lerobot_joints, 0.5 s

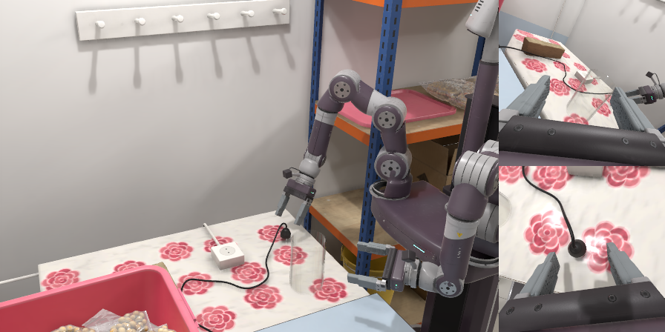R joints 47 11 39 119 96 33 20, 358 -328 76, 54 22 -81, 37 -93 -1, 74. L joints 25 -3 71 110 -73 -86 -159, 385 103 186, 66 -75 -7, -69 -64 32, 94. Torso joints 574. Camera 1070 984 979, -36 -83 -43, -92 40 0
{"right_j1.pos": 46.5, "right_j2.pos": 10.8, "right_j3.pos": 39.3, "right_j4.pos": 119.1, "right_j5.pos": 95.9, "right_j6.pos": 33.0, "right_j7.pos": 19.5, "right_grip.pos": 79, "left_j1.pos": 24.5, "left_j2.pos": -2.9, "left_j3.pos": 71.3, "left_j4.pos": 110.0, "left_j5.pos": -73.1, "left_j6.pos": -85.5, "left_j7.pos": -159.5, "left_grip.pos": 100, "t1.pos": 573.5}

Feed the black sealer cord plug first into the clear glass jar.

{"right_j1.pos": 46.8, "right_j2.pos": 10.6, "right_j3.pos": 37.0, "right_j4.pos": 120.5, "right_j5.pos": 92.5, "right_j6.pos": 33.1, "right_j7.pos": 22.0, "right_grip.pos": 79, "left_j1.pos": 24.5, "left_j2.pos": -2.9, "left_j3.pos": 71.2, "left_j4.pos": 110.0, "left_j5.pos": -73.0, "left_j6.pos": -85.5, "left_j7.pos": -159.4, "left_grip.pos": 100, "t1.pos": 573.5}
